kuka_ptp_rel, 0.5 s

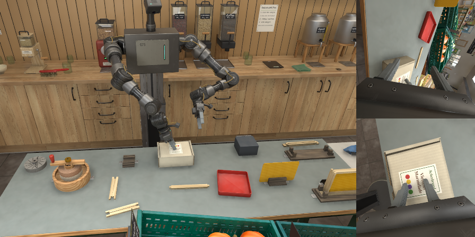R joints 79 -5 -124 57 -32 13 -105, 584 70 949, 6 42 -91, 100 -7 3, 40. L joints 31 49 -81 124 40 -64 -46, 512 251 1038, 82 -5 -58, 57 -3 82, 80. Torso joints 937. Base. Camera 1854 -140 1910, -84 15 -51, 17 98 1

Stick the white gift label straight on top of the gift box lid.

R: PTP_REL {A1 9.39, A2 11.55, A3 3.67, A4 22.45, A5 -3.63, A6 -6.02, A7 4.27}
R: GRIP(80.1)
L: PTP_REL {A1 -0.17, A2 -0.19, A3 -0.05, A4 0.14, A5 0.87, A6 -0.10, A7 -0.89}
